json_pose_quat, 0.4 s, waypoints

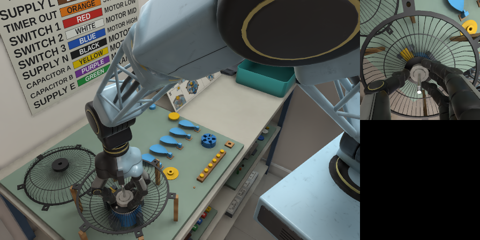R 461 404 119, 0 0 -100, -40 -92 0, 46, tips 0 -37 176, 30 11 178, 0 32 178, -30 12 178. Base. Camera -1 584 763, 61 -49 -63, -61 -79 2
{"arm": {"position": [0.461, 0.404, 0.119], "rotation": [0.002, 0.979, -0.204, 0.000], "gripper": 0.046, "thumb": [0.000, -0.037, 0.176], "index": [0.030, 0.011, 0.178], "middle": [0.000, 0.032, 0.178], "ring": [-0.030, 0.012, 0.178]}, "base": [0.000, 0.000, 0.000]}

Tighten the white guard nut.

{"arm": {"position": [0.461, 0.404, 0.118], "rotation": [0.002, 0.949, -0.315, -0.001], "gripper": 0.028, "thumb": [0.000, -0.022, 0.172], "index": [0.030, 0.005, 0.175], "middle": [0.000, 0.024, 0.176], "ring": [-0.030, 0.004, 0.175]}}
